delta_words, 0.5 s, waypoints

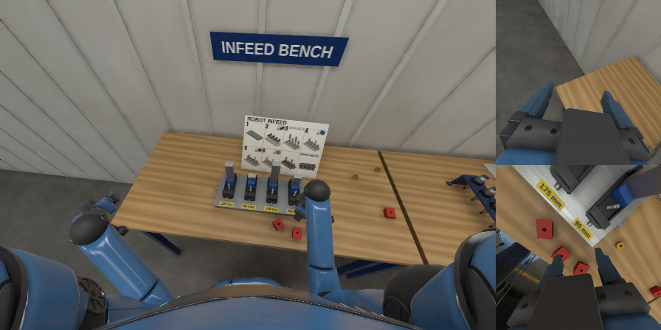R 227 727 307, 4 99 11, 64 -11 76, 63. L -517 586 274, -56 60 57, 68 -5 73, 94. Base. Camera 851, 0 80 61, 100 0 0

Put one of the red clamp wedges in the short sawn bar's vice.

R right 71 down 28 near 55 tipnear 4 cw 35 tipleft 4 L right 0 B500500500
